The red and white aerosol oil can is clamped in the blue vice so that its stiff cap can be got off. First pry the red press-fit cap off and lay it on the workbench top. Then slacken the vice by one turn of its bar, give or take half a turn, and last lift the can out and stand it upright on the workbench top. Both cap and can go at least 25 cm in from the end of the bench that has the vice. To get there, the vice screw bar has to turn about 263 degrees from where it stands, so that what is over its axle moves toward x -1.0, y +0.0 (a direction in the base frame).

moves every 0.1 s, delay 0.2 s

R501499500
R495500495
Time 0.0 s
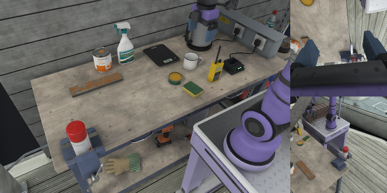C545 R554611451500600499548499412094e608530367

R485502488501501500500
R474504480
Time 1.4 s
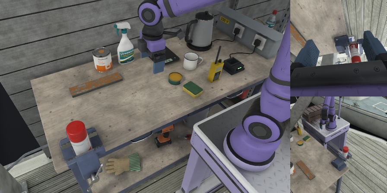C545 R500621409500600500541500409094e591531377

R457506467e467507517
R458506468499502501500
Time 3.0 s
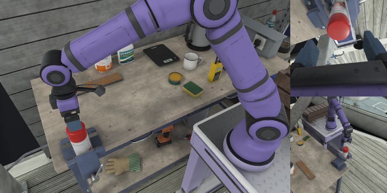C545 R441638365500600500533500406094e537551385

hold
R502498500
R503497500
R503497500
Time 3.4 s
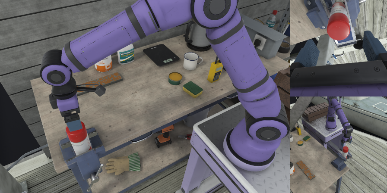C545 R441638365500600500533500406094e538551385

hold
hold
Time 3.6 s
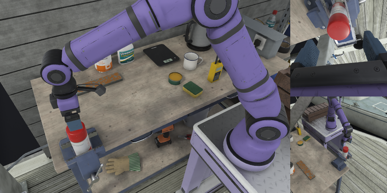C545 R442638365500600500533500406094e538551385

R500507500
R497517499
R495527499
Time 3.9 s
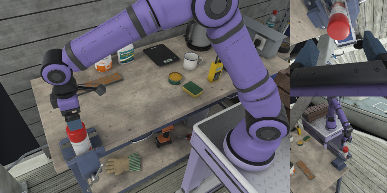C545 R441638365500600500533500406094e537551385

R495532499
R497533499
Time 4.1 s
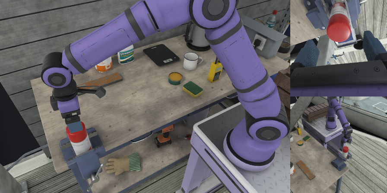C545 R440643365500600500533500406094e534553385

R499531499
R501525500
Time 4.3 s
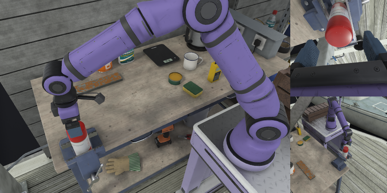C545 R439651365500600500533500406094e531556385

R501519500
R501508500
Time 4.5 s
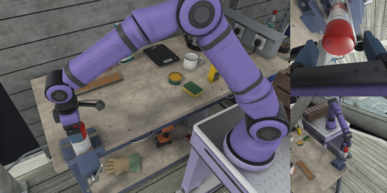C545 R439658364500600500533500406094e529558385

hold
hold
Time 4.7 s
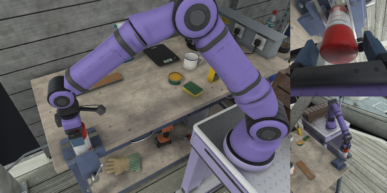C545 R439661365500600500533500406094e528559385

R502499499500500500460
R501499499500500500460
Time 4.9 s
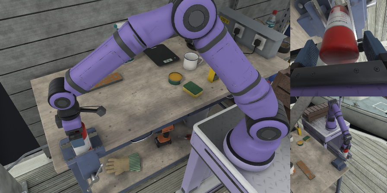C545 R439661365500600500533500406094e528559385

R501499500500500500460
R501498500500500500460
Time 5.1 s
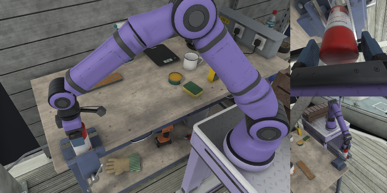C545 R439661364500600500533500406065e528559385

R502498500500500501490
R502498500500500501490
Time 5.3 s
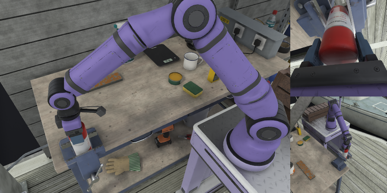C545 R439661365500600500533500406064e528559385

R501498500500500500490
hold
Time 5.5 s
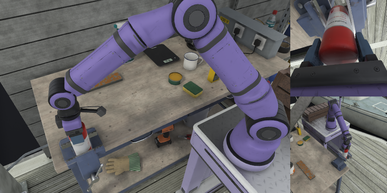C545 R439661365500600500533500406064e528559385

hold
hold
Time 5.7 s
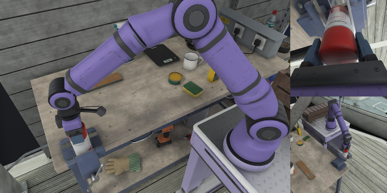C545 R439661365500600500533500406064e528559385

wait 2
R502497500497500499500
R501496500494500497500
R501496500493500496500
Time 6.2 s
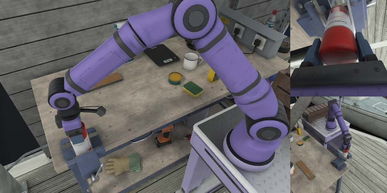C545 R439661365501600499533499406064e528559386

R502495499492500495500
R503493498491499495500
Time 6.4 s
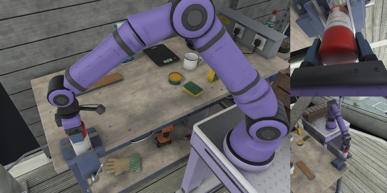C545 R438661365503600495533494406065e527560388

R503491499490499495500e497507518
R502487500e499504514
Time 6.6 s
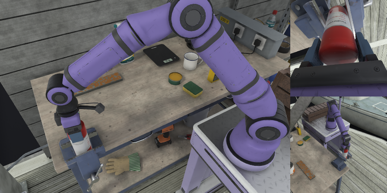C545 R439660365505599491533490406064e527561389

R501486501
R502482498503500501500
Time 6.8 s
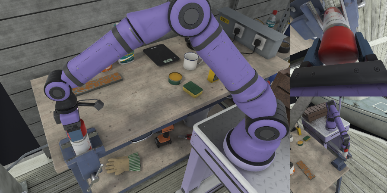C545 R439658365508599485533483407065e527562393

R502481499505501503500
R502483499506500504500
